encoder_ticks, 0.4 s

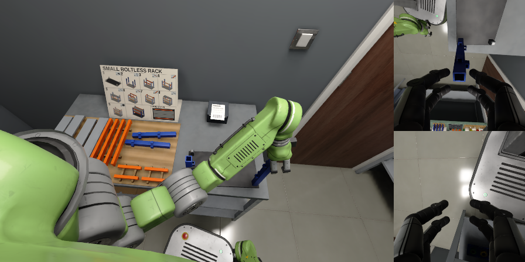R joints -20 -14 -2 49 151 45 94, 158 -221 516, -1 -21 -98, -31 93 -19, 40, tips 18 -28 147, 18 28 147, -18 28 147, -18 -28 147. L joints -39 -3 68 59 138 140 7, 435 -153 1072, 7 -31 -95, 96 28 -2, 35, tips 18 26 147, 18 -26 146, -18 -25 146, -18 24 147. Torso joints 787. Base. Head 20 55. Camera 100 23 1623, 54 20 -82, 34 -94 0
1820,1892,2022,2606,3761,2564,3122,40,18,-28,147,18,28,147,-18,28,147,-18,-28,147,1605,2014,2824,2722,3619,3640,2130,35,18,26,147,18,-26,146,-18,-25,146,-18,24,147,787,0,0,2048,2275,2673

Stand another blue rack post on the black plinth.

1819,1899,2018,2598,3761,2558,3127,40,18,-28,147,18,28,147,-18,28,147,-18,-28,147,1632,2016,2897,2670,3536,3718,2123,28,18,22,146,18,-19,145,-18,-19,145,-18,19,146,788,0,0,2048,2275,2673
